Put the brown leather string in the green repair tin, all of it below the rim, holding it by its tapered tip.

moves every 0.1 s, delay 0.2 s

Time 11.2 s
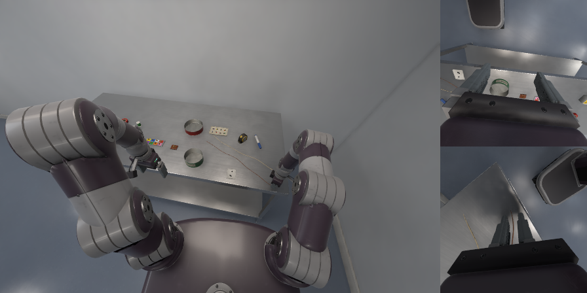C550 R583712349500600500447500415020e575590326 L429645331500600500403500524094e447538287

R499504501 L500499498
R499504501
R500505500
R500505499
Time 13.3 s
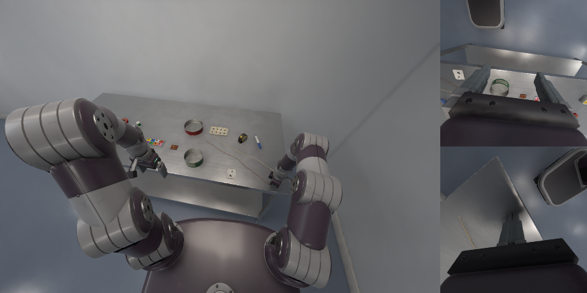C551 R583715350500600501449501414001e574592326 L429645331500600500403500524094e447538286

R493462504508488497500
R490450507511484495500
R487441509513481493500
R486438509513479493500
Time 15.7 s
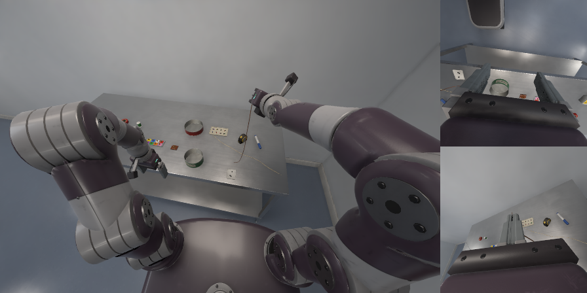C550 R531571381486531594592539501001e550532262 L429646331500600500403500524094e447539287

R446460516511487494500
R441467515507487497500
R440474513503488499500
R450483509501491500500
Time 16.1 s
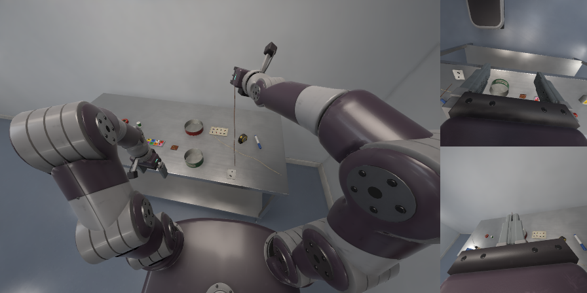C550 R510555388471520594593529522001e547533269 L429646331500600500403500524094e447539287

R462491505501493501500
R468494503501495501500
R470495502500495501500
R464497503500495501500
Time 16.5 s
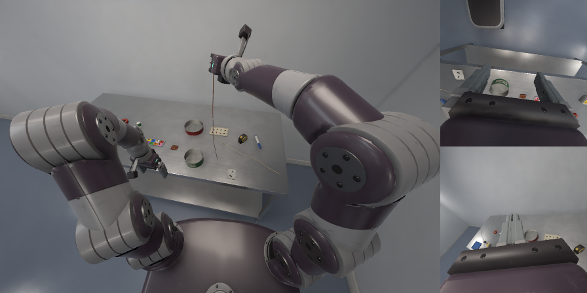C550 R493550392461519590590528533001e542534276 L429646331500600500403500524094e447539287

R458498504500494500500
R457500505500494500500
R461501503500494501500
R467502502501495501500
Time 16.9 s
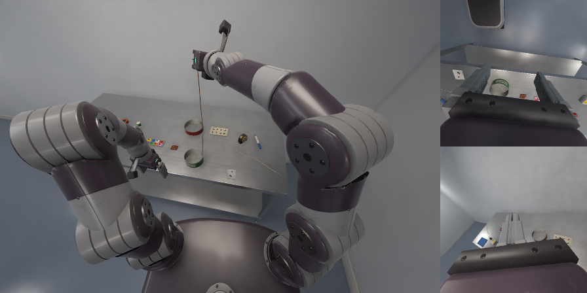C550 R477548394454520587587528540001e536537283 L429646331500600500403500524094e447539287

R472501500501496501500
R478501500500496500500
R483501499
R488501499500498501500
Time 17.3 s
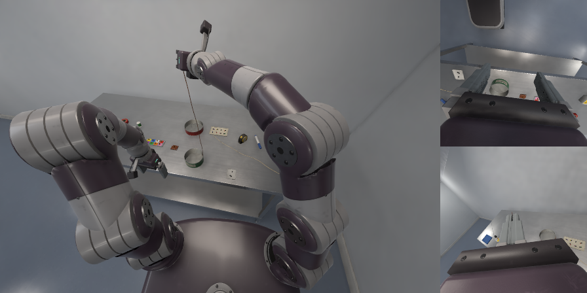C550 R465549396449519584585528545001e531541288 L429646331500600500403500524094e447539286

R492501499
R496499499500499500500
R500499498
hold
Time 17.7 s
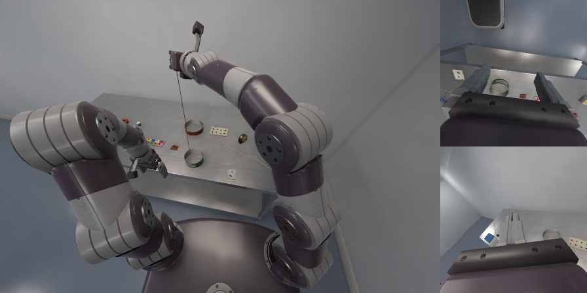C550 R460550396447519583584529547001e529542290 L429646331500600500403500524094e447539287

hold
hold
hold
hold
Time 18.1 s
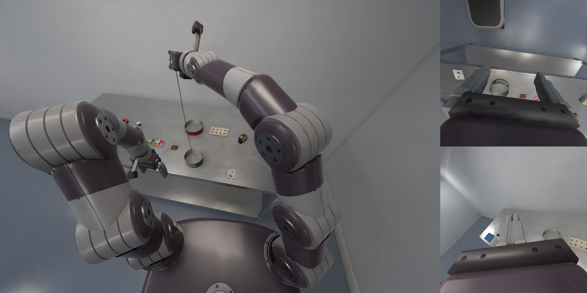C550 R461550396447519582583529547001e529542290 L429646331500600500403500524094e447539287

R503499498
hold
hold
hold
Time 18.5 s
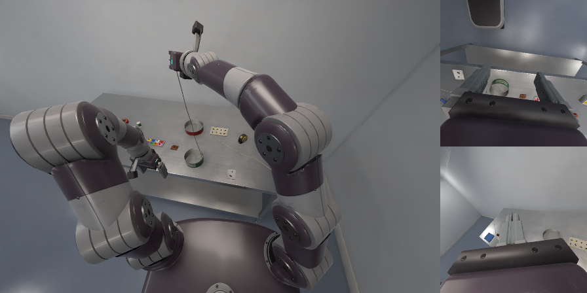C550 R461550396447519583583529547001e529542290 L429646331500600500403500524094e447539286

hold
hold
hold
hold
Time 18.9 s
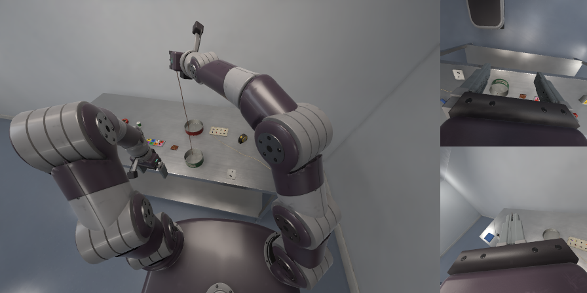C550 R461550396447519583583529547001e529542290 L429646331500600500403500524094e447539287

hold
hold
hold
hold
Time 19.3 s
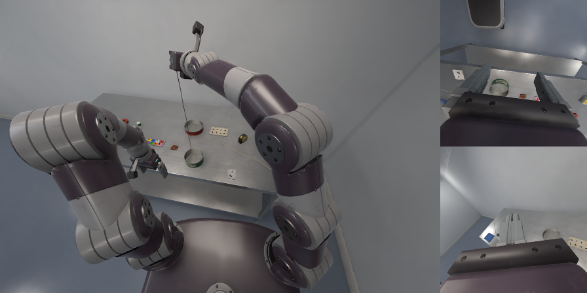C550 R461550396447519583583529547001e529542290 L429646331500600500403500524094e447539287

hold
hold
hold
hold
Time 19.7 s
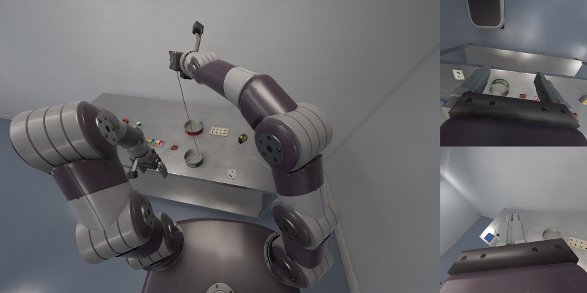C550 R461550396447519582583529547001e529542290 L429646331500600500403500524094e447539287

hold
hold
hold
hold
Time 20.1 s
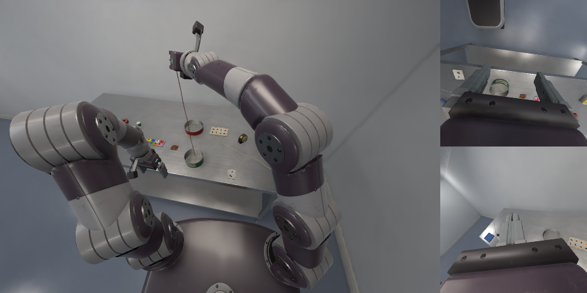C550 R461550396447519583583529547001e529542290 L429646331500600500403500524094e447539287

hold
hold
hold
hold
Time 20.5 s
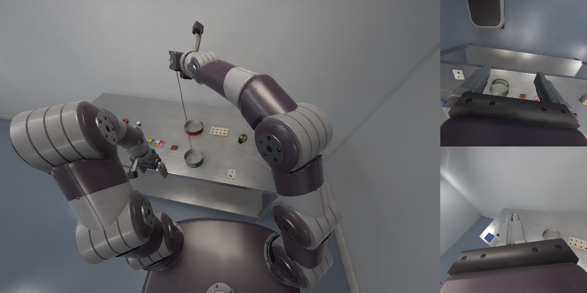C550 R461550396447519583583529547001e529542290 L429646331500600500403500524094e447539287

hold
hold
hold
hold
